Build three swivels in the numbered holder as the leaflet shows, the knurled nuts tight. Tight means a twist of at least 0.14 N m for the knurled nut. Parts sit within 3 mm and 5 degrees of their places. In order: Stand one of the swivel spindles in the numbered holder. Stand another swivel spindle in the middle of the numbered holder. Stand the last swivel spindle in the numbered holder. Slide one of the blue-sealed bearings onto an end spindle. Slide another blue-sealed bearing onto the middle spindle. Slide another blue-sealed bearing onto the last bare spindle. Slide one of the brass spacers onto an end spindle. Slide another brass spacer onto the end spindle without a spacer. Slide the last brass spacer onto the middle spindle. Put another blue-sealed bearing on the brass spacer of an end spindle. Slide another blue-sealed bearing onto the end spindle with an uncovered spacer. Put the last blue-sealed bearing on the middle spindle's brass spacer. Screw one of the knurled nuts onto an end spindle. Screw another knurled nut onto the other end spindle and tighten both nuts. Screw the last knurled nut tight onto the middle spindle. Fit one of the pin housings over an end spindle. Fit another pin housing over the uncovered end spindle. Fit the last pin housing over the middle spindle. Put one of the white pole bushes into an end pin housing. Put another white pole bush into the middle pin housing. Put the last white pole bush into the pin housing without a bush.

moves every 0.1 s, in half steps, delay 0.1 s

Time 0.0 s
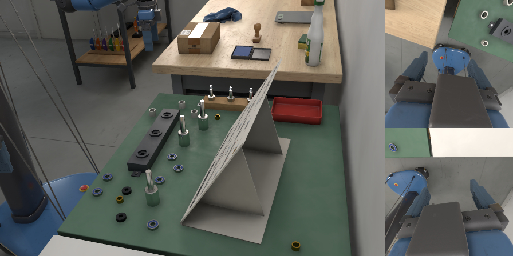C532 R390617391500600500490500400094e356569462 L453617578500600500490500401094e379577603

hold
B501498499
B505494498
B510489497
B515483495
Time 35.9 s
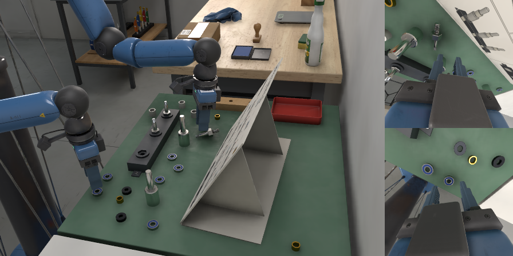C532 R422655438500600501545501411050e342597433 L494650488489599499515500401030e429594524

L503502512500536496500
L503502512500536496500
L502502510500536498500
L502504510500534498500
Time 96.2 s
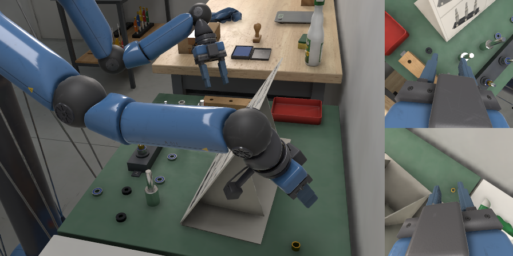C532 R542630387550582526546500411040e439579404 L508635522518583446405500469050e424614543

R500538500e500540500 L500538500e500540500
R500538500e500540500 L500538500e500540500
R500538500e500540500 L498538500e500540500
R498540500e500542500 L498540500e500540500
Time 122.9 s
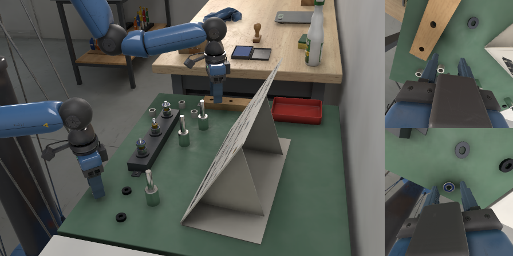C532 R422664438500600500545500411049e343597433 L510650529499600499517499401047e428596537

R500510500500500500460 L576514467500468498500
R498502500500500500467 L566516463500470498500
L545518470500476498500
L527518481500484498500
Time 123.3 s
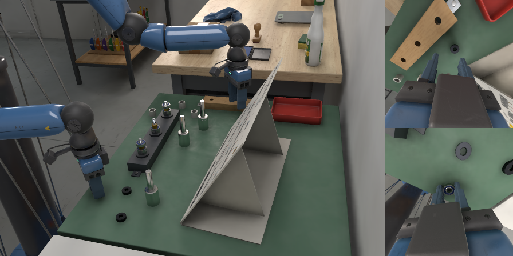C532 R422666438500600500545500411026e343597433 L526653522500600500539500408047e445587533

L512512491500492500500
L502504496
hold
hold
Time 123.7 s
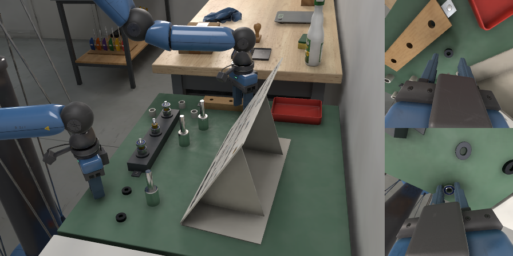C532 R422666438500600500545500411026e343597433 L528656521499600500545500410047e450584532

R500500500
hold
hold
R502486506
R505472518500498500500
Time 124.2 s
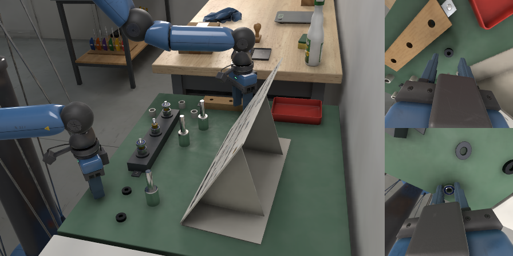C532 R422666438500600500545500411026e343597433 L528656521500600500544500410047e450584532

R510464544500496500500
R517462571500496500500
R522462589500494500500
R526466597502494500500
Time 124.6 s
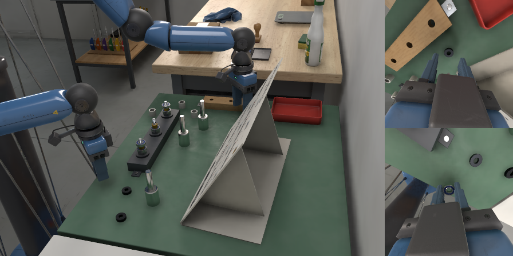C532 R425658450500600499547499412026e347598429 L528656521500600500544500410047e450584532

R536468600502494500500
R542468596502494502500
R552468590502494502500
R562468585500494500500
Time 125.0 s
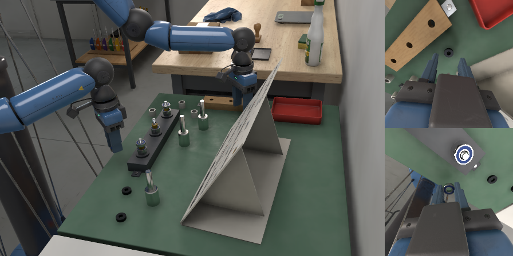C532 R433651471500600500551500414026e362601430 L528656521500600500544500410047e450584532

R570468579500494500500
R573470571502494500500
R571476561502494500500
R564482553
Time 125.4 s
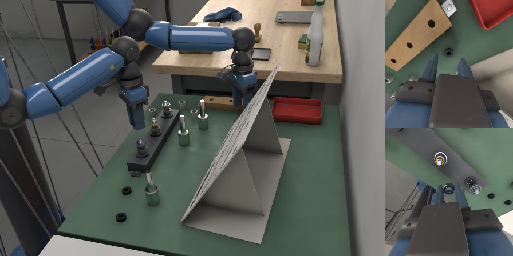C532 R449644488500600500555500417026e382600442 L528656521500600500544500410047e450584532

R546492540500496498500
R529502525
R514504511
hold
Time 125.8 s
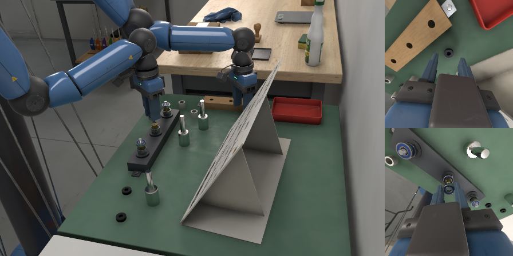C532 R458644495500600500557500418026e393597450 L528656521500600500544500410047e450584532

hold
hold
hold
R500502502
R500506502
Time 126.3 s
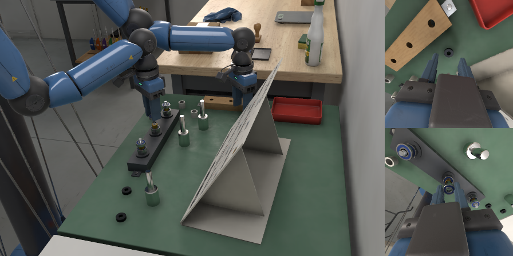C532 R458644495500600500557500418026e393597450 L528656521500600500544500410047e450584532

R500508502
R500508500
R498508500
R498510500
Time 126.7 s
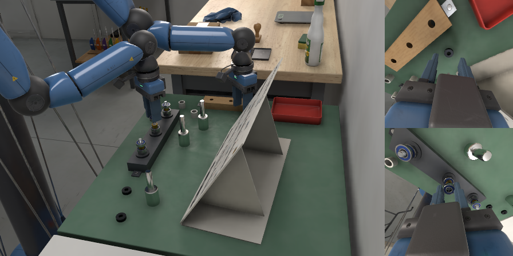C532 R458645496500600500557500418026e393597450 L528656521500600500544500410047e450584532

R500510500
R500508500
R500508500
R500508500
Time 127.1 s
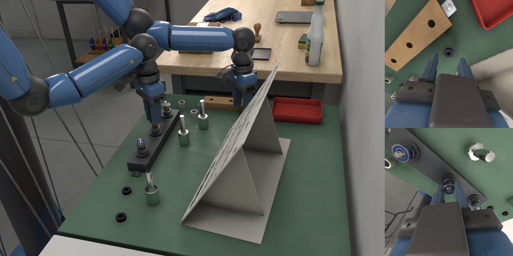C532 R458647496500600500557500418026e393597450 L528656521500600500544500410047e450584532

R500508500500500500510
R498510500
hold
R498506500
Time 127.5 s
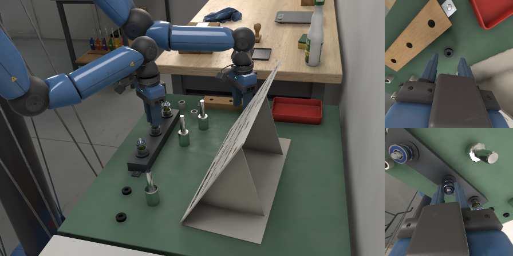C532 R458649496500600500557500418026e393597450 L528656521500600500544500410047e450584532

hold
hold
hold
hold
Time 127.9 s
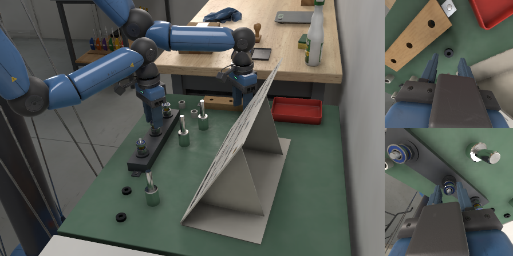C532 R458650496500600500557500418036e392597450 L528656521500600500544500410047e450584532

hold
R500482498500500500511
R500466496500498500500
R497462486500494500500
R493466470500490502500
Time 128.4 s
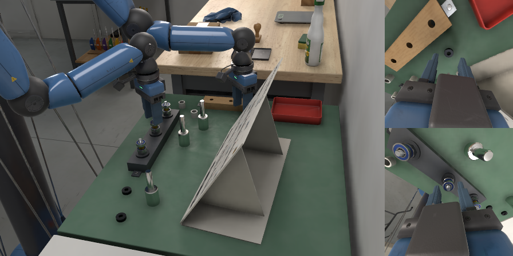C532 R458645495500600500558500419047e392597450 L528656521500600500544500410047e450584532

R489478443500484502500
R486488419500480500500
R482500407500478500500
R480508401500476500500
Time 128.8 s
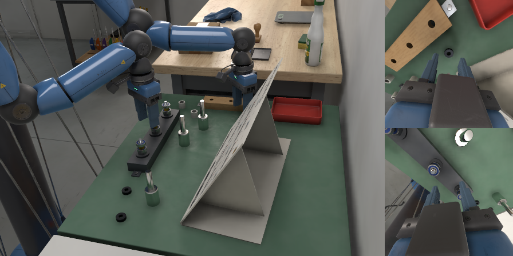C532 R455641481500600501568501427047e388599445 L528656521500600500544500410047e450584532

R478514401498476500500
R480518401498476500500 L500502500
R480520401498476500500 L500512502
R480518401498478500500 L500526502
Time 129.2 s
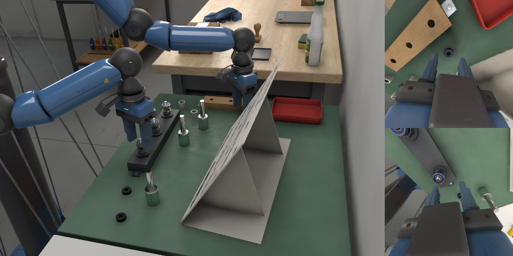C532 R451644462500600501579501439047e377601437 L528656520500600500544500410047e450584532

R480518401498478500500 L500536500
R482518401498476500500 L500540500500500498460
R482520401498476500500 L502532500500500498460
R480522403498476500500 L502520500500500500460
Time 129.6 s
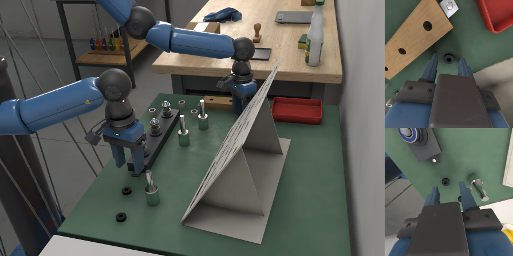C532 R447648440499600501589501454047e369601435 L528663521500600500544500410047e452582532

R482522405498478500500 L500508500
R484524413498480500500
R487524435498484500500 L500500500500500500468
R492522458498488500500
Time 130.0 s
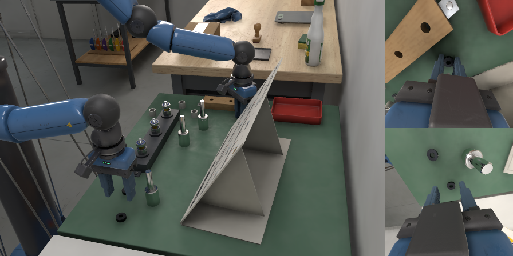C532 R443653418499600501596501471047e366601436 L528666521500600500544500410023e453581532

R497514480
R500504494
hold
hold
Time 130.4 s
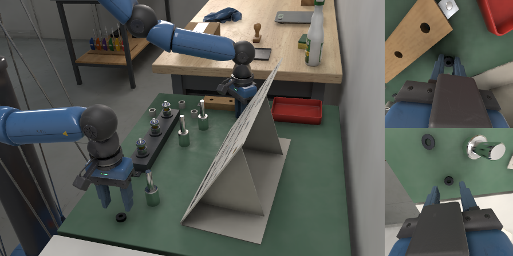C532 R442656414499600500597501475047e366601436 L528666521500600500544500410023e453581532

L494482500500496500500
L486464499500490500500
L466454500500480500500
L442450501500470500500
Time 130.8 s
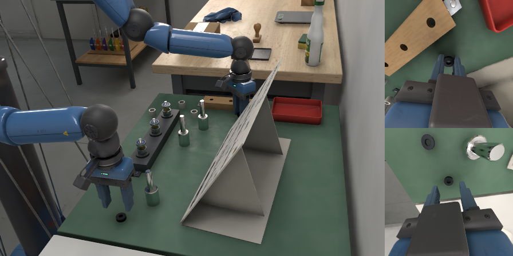C532 R442656414499600500597501475047e366601436 L526661521500600500549500413023e450584532

L420454502500466500500
L408462504500464502500
L404470504500462502500
L402474502500462502500
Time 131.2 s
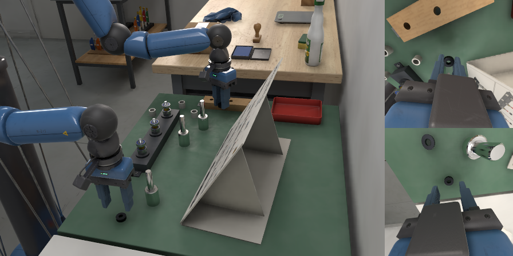C532 R442656414499600500597500474047e366601436 L508651521501600500570499429023e432594534

L402476502500462502500
L402476504500462502500
L402478504500462502500
L402480502500464502500
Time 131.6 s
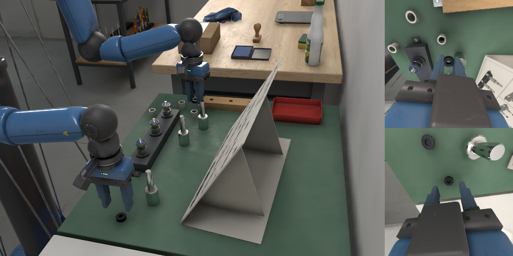C532 R442656414499600500597501474047e366601436 L487646522501600500587499451023e412600537

L408486502500466502500
L420490502500470502500
L444498501500478500500
L464506500500486500500
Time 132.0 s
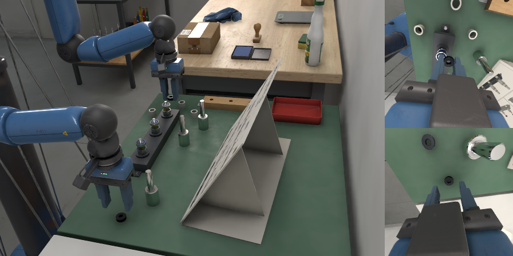C532 R442656414499600500597500474047e366601436 L468643522500600500596500474023e394601540

L484506501
L496502500500498502500
L500500500
hold
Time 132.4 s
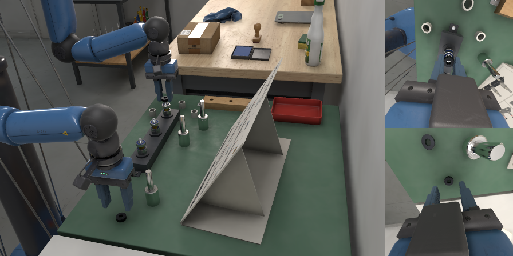C532 R442656414499600500597500474047e366601436 L465644522500600500598500478023e389601541

hold
L500502500
L500506500
L500508500
L498508500
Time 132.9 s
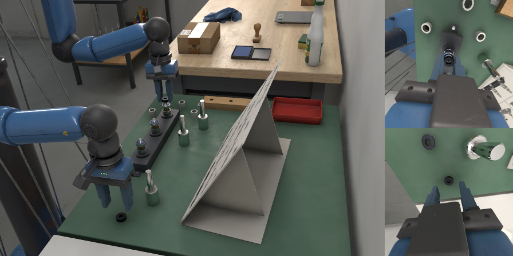C532 R442656414499600500597500474047e366601436 L465645522500600500598500478023e389601541

L498508500
L500506500500500498500
L500504500
hold
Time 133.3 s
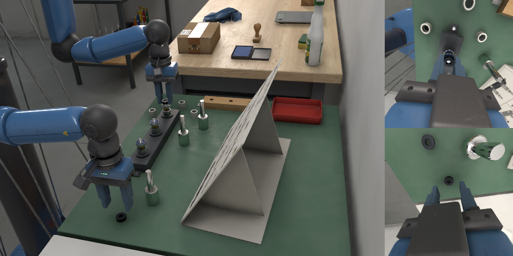C532 R442656414499600500597500474047e366601436 L465646522500600500598500478023e389601541

hold
R500512500
R500526500
R500538502
